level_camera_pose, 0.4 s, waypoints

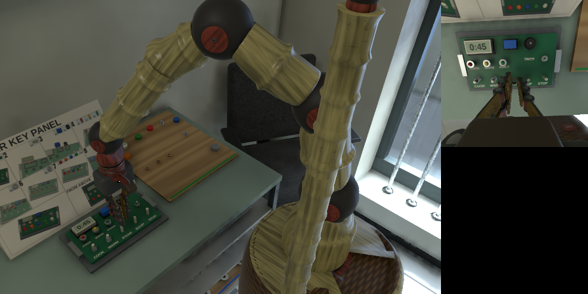R -257 866 754, 0 100 0, 70 0 72, 11. Base. Camera 946, 1 63 78, 100 -2 0
R436716439500600500570500572011 B500500500

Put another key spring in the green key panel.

R435718435500600500569500572010
